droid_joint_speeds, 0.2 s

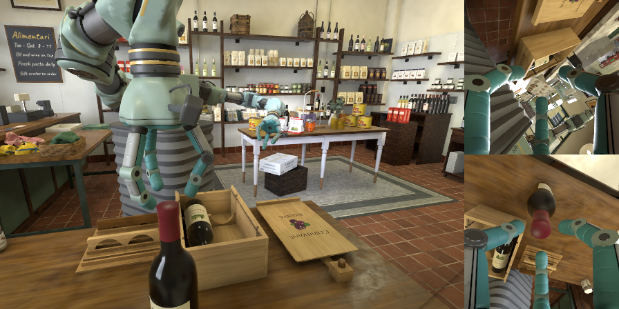R joints 114 47 -120 40 -109 116 -86, 562 -545 1145, 0 0 -100, -80 -60 0, 50, tips 0 -33 146, 28 16 147, -28 16 147. L joints 62 75 -71 120 -72 54 8, 407 199 1052, 14 -81 -57, 98 3 19, 50, tips 0 33 147, 28 -17 146, -28 -16 147. Torso joints 431. Base. Camera 801 -772 1282, -48 83 -27, 87 50 0

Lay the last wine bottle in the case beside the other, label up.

[-0.15, 0.11, 0.11, 0.21, 0.03, -0.22, 0.24, 0.65, 0.000, 0.000, 0.000, 0.000, 0.000, 0.000, 0.000, 0.000, 0.000, 0.00, 0.00, 0.00, 0.00, 0.00, 0.00, 0.00, 0.65, 0.000, 0.000, 0.000, 0.000, 0.000, 0.000, 0.000, 0.000, 0.000, 0.000, 0.000, 0.000, 0.00]
